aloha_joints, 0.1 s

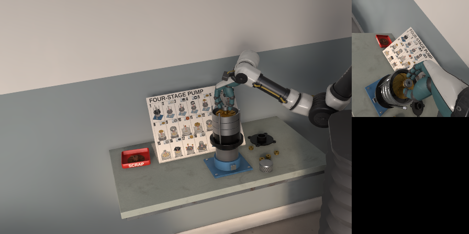R joints 20 18 103 -1 -91 30, 508 -375 282, 0 0 -100, 85 -52 0, 31, tips 15 24 124, 24 70 126, 6 69 125, -10 41 65, -21 39 58. Torso joints 446. Base. Camera 247 947 880, 31 -85 -43, -95 -30 -9
[0.351, 0.310, 1.791, -0.020, -1.581, 0.517, 0.32, 0.015, 0.024, 0.124, 0.024, 0.070, 0.126, 0.006, 0.069, 0.125, -0.010, 0.041, 0.065, -0.021, 0.039, 0.058, 0.446, 0.000, 0.000, 0.000]

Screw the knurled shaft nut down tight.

[0.299, 0.515, 1.835, 0.456, -1.461, 0.163, 0.32, 0.015, 0.024, 0.124, 0.024, 0.070, 0.126, 0.006, 0.069, 0.125, -0.010, 0.040, 0.066, -0.021, 0.039, 0.059, 0.446, 0.000, 0.000, 0.000]
